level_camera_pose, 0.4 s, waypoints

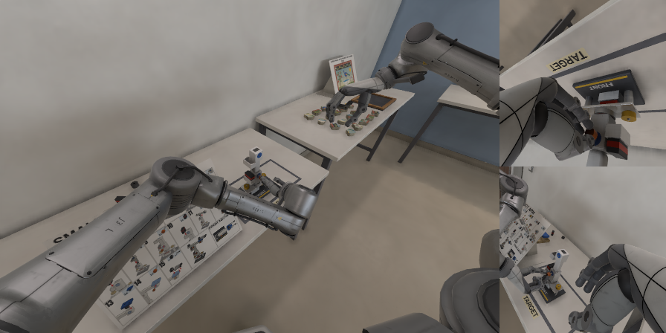R 305 282 556, -23 96 -14, -93 -18 31, 38, tips 14 23 134, 25 78 135, 7 77 136, -11 43 72. L 59 516 505, -63 5 78, -47 -82 -33, 6, tips 16 -38 134, 25 -60 136, 6 -60 136, -11 -43 71. Base. Camera 633, 0 66 75, 100 0 0
R576571389477596486407482531038t500500500i500500500m500500500r500500500 L515629376437505578453418467006t500500500i500500500m500500500r500500500 B500500500

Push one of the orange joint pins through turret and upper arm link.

R576571389477596486407483531038t500499500m500501500r500500499 L513629378437505578453418467000t501494500i500505500m500502500
